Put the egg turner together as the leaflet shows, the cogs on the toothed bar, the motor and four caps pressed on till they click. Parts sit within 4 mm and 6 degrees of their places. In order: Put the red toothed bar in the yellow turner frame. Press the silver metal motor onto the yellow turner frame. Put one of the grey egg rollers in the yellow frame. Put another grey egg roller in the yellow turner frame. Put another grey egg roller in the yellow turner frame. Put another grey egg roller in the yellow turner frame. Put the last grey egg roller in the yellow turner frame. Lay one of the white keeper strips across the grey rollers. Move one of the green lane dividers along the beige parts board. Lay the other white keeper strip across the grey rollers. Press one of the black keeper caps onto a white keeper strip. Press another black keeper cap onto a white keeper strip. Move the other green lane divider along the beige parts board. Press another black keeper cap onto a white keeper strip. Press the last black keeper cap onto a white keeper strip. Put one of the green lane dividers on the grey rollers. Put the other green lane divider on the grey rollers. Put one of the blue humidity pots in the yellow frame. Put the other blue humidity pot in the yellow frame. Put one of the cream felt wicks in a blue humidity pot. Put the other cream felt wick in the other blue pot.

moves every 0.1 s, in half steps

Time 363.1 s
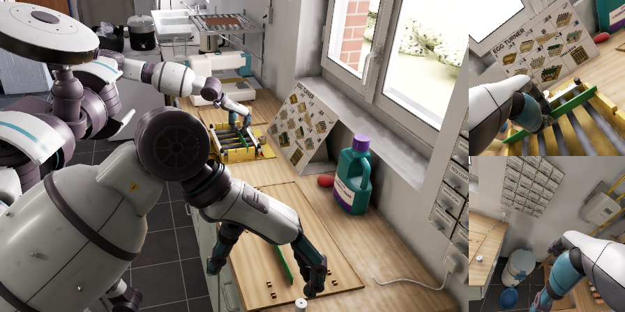C531 R511609351500600500599500483119t521486652i530630654m506630655e399617310 L509709650505600500403505477000t522453653i530434654m506433654e369629648

Lt501492498i499506498m500503499
Lt500501500i500501500m500501500
Li500499500m500499500
hold
Lt500500499i500499500m500499500
Lt500501500i500499500m500498500
Lt500504500i500495500m500495500
Lt500505500i500495499
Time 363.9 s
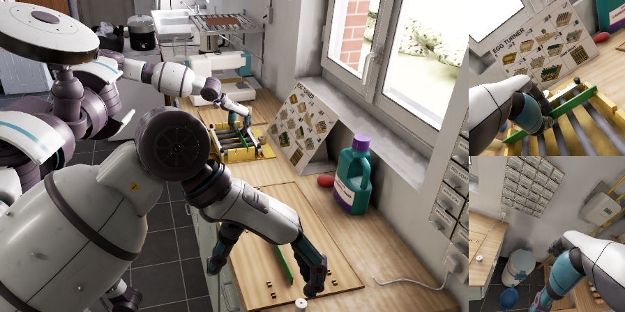C531 R511609351500600500599500483119t521486652i530630654m506630655e400617310 L508709651505600500403505477007t522457653i530429655m506429654e369629648

Lt500503500i500495500m500496500
hold
hold
Lt500500501m500499500
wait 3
L500490500
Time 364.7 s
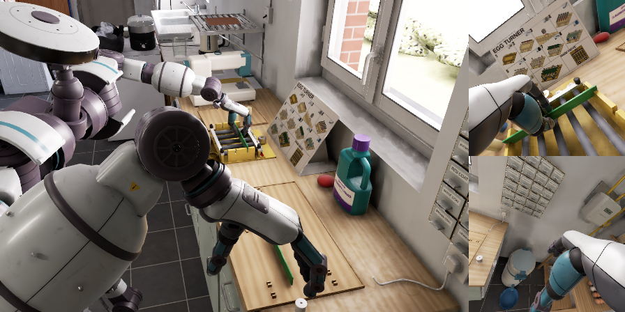C531 R511609351500600500599500483119t521486652i530630654m506630655e399617310 L508709651505600500403505477013t522459654i530426655m506425654e369629648

L501476498t500501500i500498500m500498500
L500454488
L501442472e494498498
L507454441e500504500
L514480409e517504504
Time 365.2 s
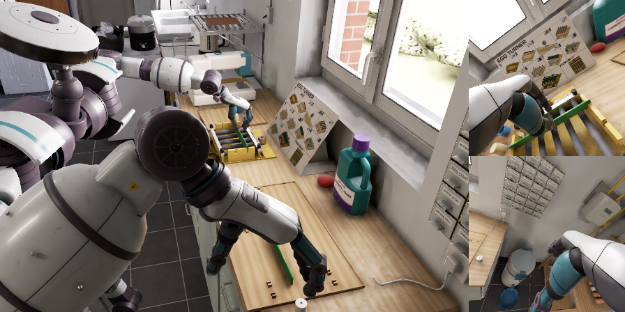C531 R511609351500600500599500483119t521486652i530630654m506630655e400617310 L509699642506600500403505477016t522460654i530424655m506424654e368628648

L514500390501500503500e532502506
L516504387501502503500e538502508
L516504387e545504508
L515504388e551496509
L513504387e561494509
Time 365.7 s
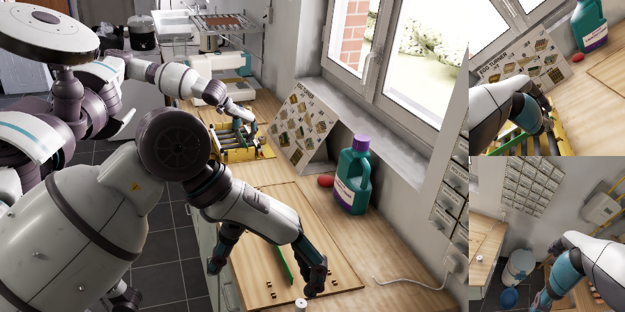C531 R511609351500600500599500483119t521486652i530630654m506630655e400617310 L513699613504600501403505477016t522460654i530424655m506424654e378629650

L513502387499502502500e568492508
L513506387e582490505
L516502387e587482506
L515506388499502502500e595480500
L515504388e605478496
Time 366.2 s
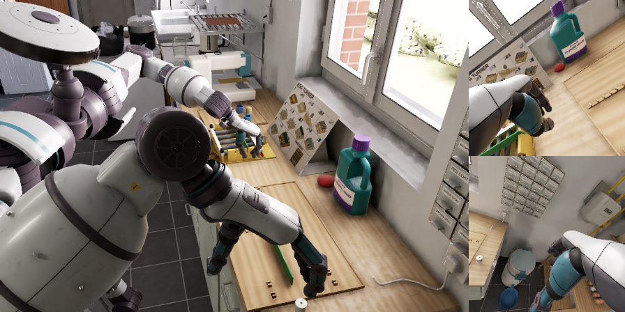C531 R511609351500600500599500483119t521486652i530630654m506630655e400617310 L517700584503600500402503479016t522460654i530424655m506424654e399625651

L513504387
L513504387
L513504387499502502500
L514504386
L514504386e636468455
